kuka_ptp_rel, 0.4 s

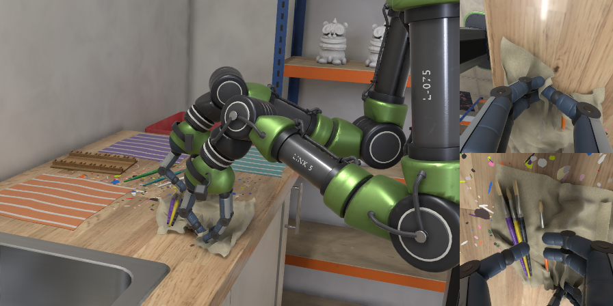R joints -27 0 115 -8 -76 -167, 469 -38 948, -1 1 -100, -97 -24 1, 16, tips 0 -17 130, 12 16 130, -12 16 131. L joints -26 -18 128 -15 -74 -149, 376 96 925, -2 -8 -100, 100 6 -3, 0, tips 0 14 143, 12 3 144, -12 4 145. Torso joints 697. Base. Camera 86 950 1330, 28 -92 -27, -95 -30 5

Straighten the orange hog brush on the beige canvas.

R: PTP_REL {A1 2.91, A2 -2.00, A3 0.35, A4 1.82, A5 1.93, A6 -2.53}
L: GRIP(0.4)
